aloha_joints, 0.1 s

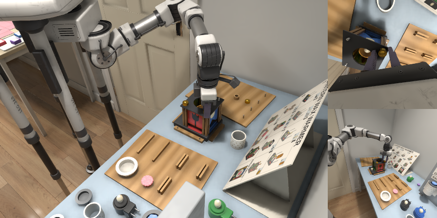R joints -32 109 89 109 72 85 -82, 661 -192 144, -1 0 -100, 9 -100 -1, 33. Torso joints 591. Base. Camera 648 -860 754, -15 73 -66, 99 13 -8
[-0.554, 1.896, 1.550, 1.905, 1.249, 1.491, -1.429, 0.30, 0.591, 0.000, 0.000, 0.000]

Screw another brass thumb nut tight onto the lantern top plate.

[-0.557, 1.899, 1.548, 1.904, 1.244, 1.488, -1.922, 0.30, 0.591, 0.000, 0.000, 0.000]
